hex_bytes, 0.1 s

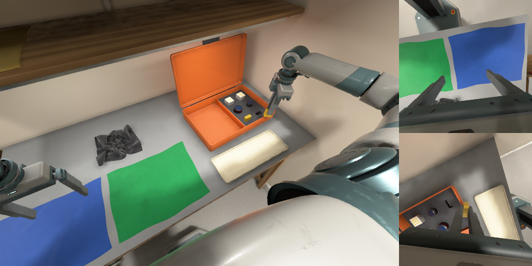R 339 562 572, -1 100 0, -6 0 -100, 15. L -418 515 139, 0 100 0, -88 0 -47, 128. Base. Head -28 52. Camera 1474, 0 79 61, 100 0 0

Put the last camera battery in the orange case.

7FA7A680C7FF801728E8B800800800800800800000800800800800800
